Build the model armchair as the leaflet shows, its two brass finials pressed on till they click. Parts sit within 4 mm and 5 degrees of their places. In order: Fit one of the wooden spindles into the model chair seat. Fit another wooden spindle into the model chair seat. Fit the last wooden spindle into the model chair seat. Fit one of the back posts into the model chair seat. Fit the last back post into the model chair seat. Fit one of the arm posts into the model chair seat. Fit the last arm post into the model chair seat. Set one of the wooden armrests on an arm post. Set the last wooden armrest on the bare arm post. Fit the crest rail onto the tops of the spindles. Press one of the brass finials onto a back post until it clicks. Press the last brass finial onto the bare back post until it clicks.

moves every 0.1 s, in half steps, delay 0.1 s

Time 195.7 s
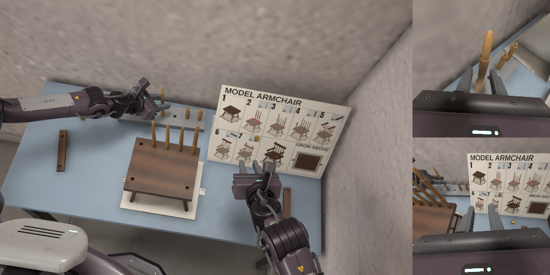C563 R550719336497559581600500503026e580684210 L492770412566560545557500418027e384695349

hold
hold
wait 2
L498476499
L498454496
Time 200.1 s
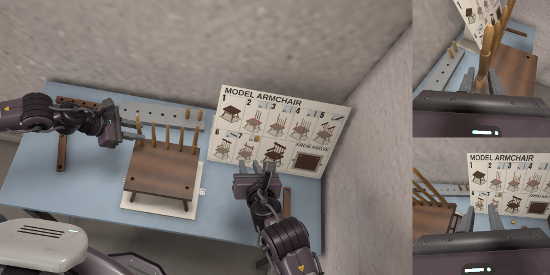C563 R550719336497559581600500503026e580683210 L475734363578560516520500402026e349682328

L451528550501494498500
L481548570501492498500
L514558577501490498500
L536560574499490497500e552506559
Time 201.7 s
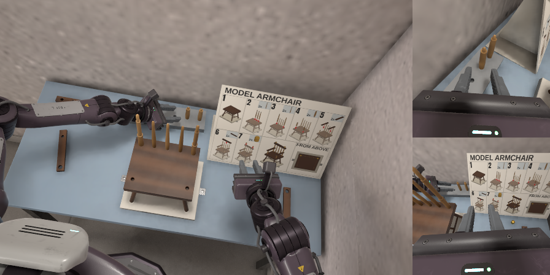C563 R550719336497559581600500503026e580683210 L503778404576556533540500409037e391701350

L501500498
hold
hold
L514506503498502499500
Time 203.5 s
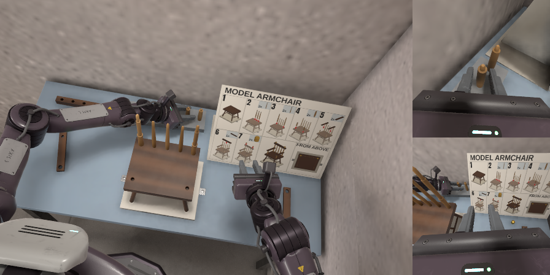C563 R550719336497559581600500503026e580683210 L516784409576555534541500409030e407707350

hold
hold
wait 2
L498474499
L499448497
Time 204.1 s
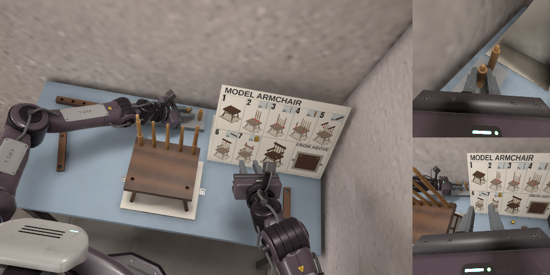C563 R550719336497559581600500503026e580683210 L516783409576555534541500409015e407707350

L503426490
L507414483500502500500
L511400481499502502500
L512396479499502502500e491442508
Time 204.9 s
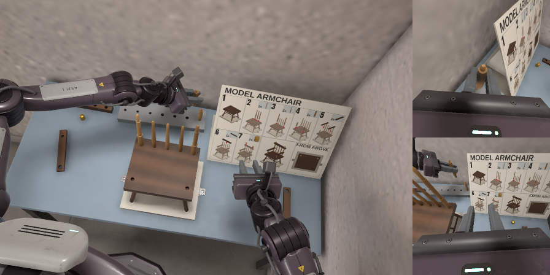C563 R550719336497559581600500503026e580683210 L520744402576557532539500408015e399687353

L511394469
L509394468500504500500
L508396465499504502500
L506396465499504502500
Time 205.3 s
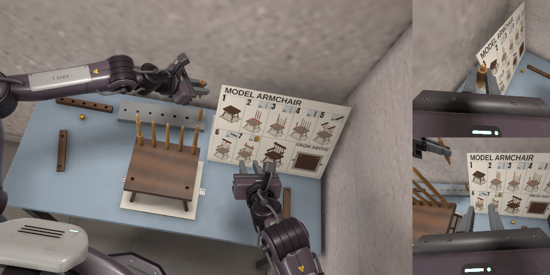C563 R550719336497559581600500503026e580683210 L523720396576557530536500407015e397676352

L507398460e508448491
L505398459500504500500e507446488
L502400455499504502500
L502400453499504502500
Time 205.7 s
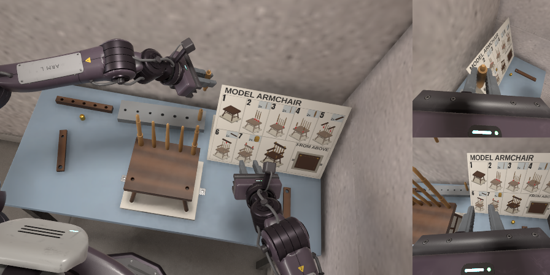C563 R550719336497559581600500503026e580683210 L524698387577558528534500406015e398665350

L502402448
L499404444500504500500
L496408438499506502500
L493412432
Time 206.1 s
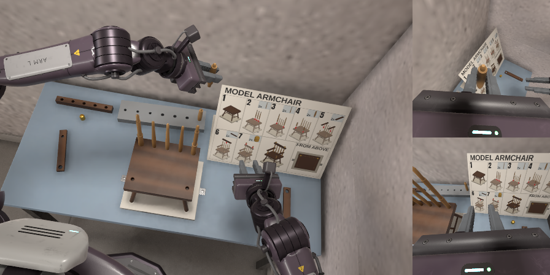C563 R550719336497559581600500503026e580683210 L525677375577559525531500405015e399655347

L491422423500504500500
L488432415500506500500
L483454408500506500500
L479482403500506500500e485482487
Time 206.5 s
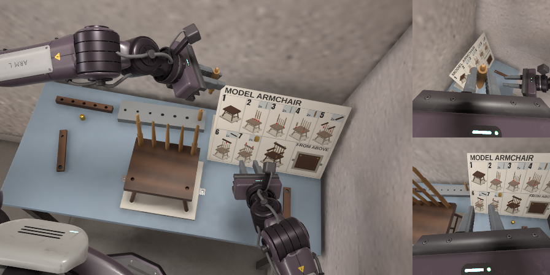C563 R550719336497559581600500503026e580683210 L524662361578559523528500404015e399646342

L477520407500506500500
L477554415500506500500
L479580435499504497500
L482592451499504497500
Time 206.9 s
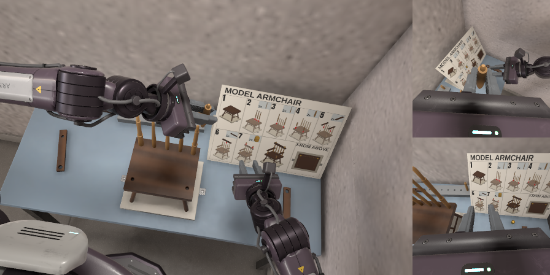C563 R550719335497559581600500503026e580683210 L519668338579558520524500403015e395645341

L485600462
L487602470501502498500e493538517
L490604478501502498500e495542518
L491604483e497550521
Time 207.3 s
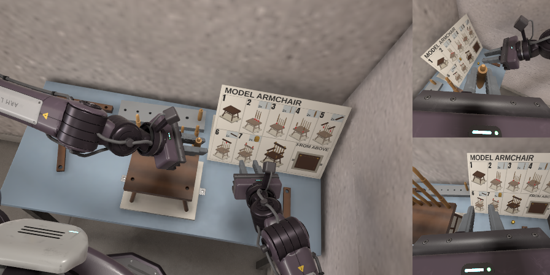C563 R550719336497559581600500503026e580683210 L517690331580557518522500403015e393654345

L493606489499502497500e501554519
L493608492
L494606494
L493606496501502498500
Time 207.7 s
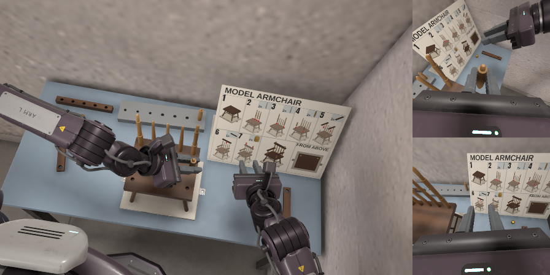C563 R550719336497559581600500503026e580683210 L516714329581557517521499402015e392665349

L494602499
L496596500e497560505
L497576501e501544503
L496552500501500498500e496534502
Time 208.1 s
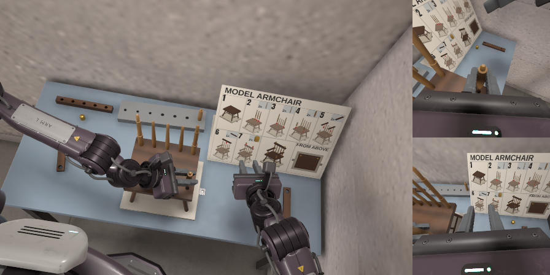C563 R550719336497559581600500503026e580683210 L515736329581556517521500402015e392680352

L496526500
hold
hold
L498498499
L499500497
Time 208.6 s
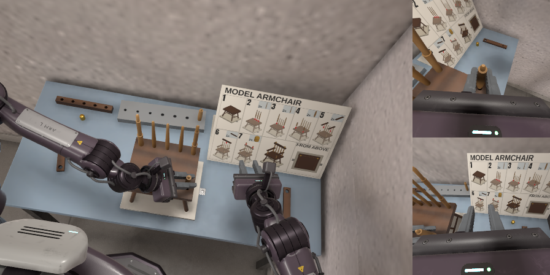C563 R550719336497559581600500503026e580683210 L515742329581555517521500402015e391684352

L499508497
L499514497
L499518497
L498518496
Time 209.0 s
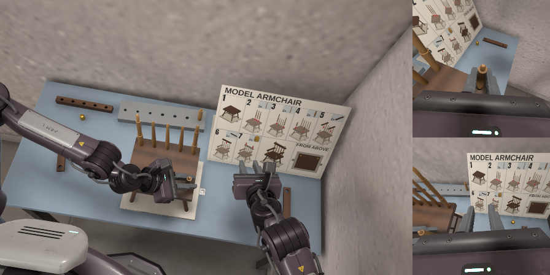C563 R550719336497559581600500503026e580683210 L516744329581555517521500402015e392686352

L497518498
L497516498
L497510498
hold
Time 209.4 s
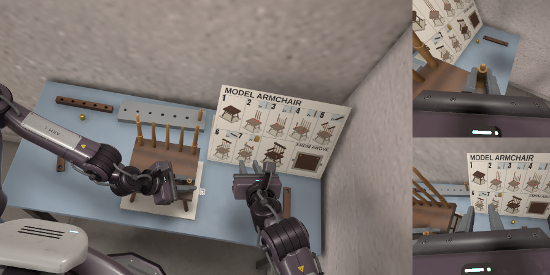C563 R550719336497559581600500503026e580683210 L516748329582555517521500402015e392688352

hold
L498500496500500500515
hold
hold
hold
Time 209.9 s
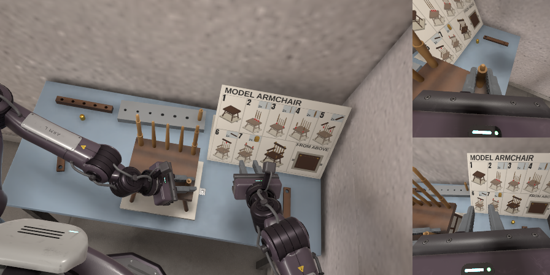C563 R550719336497559581600500503026e580683210 L515748328582555517521500402025e392689352

L494496499
L472490496
L454478492500500500506
L462448490
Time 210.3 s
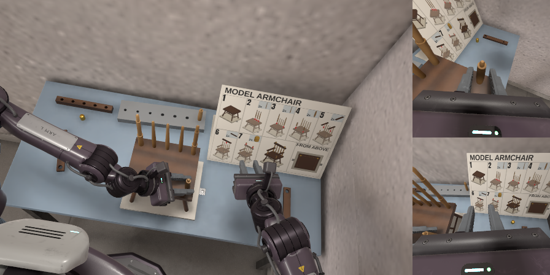C563 R550719336497559581600500503026e580683210 L512747328581555517521500402036e390688351

L483420493e489446499
L506404497e512432500
L523396499e530432501
L527394501e531434497
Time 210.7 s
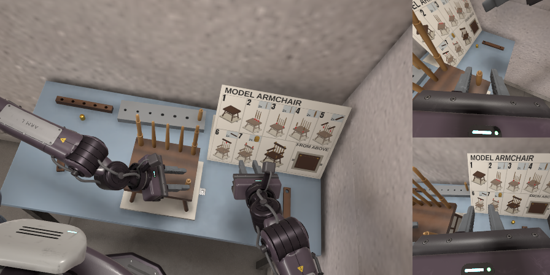C563 R550719336497559581600500503026e580683210 L510729327582555517521500402036e386678350

L526392503e527434492
L522392506e520438489
L519392506e518442485
L519392511
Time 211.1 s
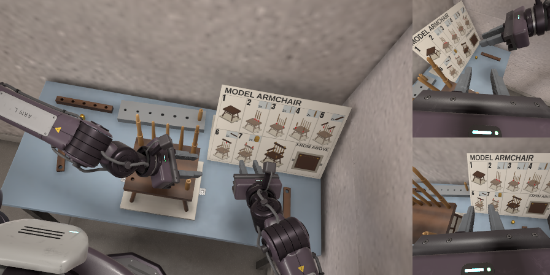C563 R550719336497559581600500503026e580683210 L516706328581555517521500402036e391663349

L517392514500500500500
L513394521
L508396527500498500500
L502400538
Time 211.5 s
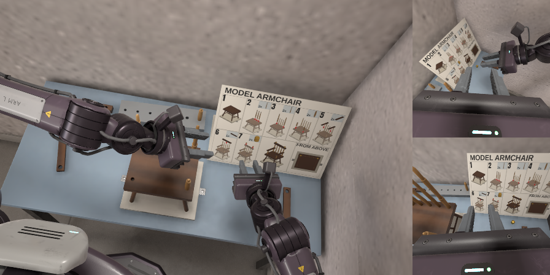C563 R550719336497559581600500503026e580683210 L520682332581556517521500402036e394653345

L494410552e493474484
L482442572
L470480589500498500500
L467524591
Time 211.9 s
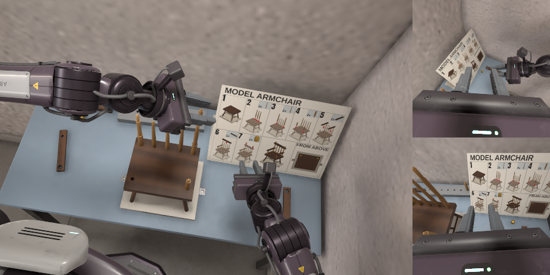C563 R550719335497559581600500503026e580683210 L518667345581556518522500402036e391648342

L469556583501498498500
L473574572
L478582563
L482588556
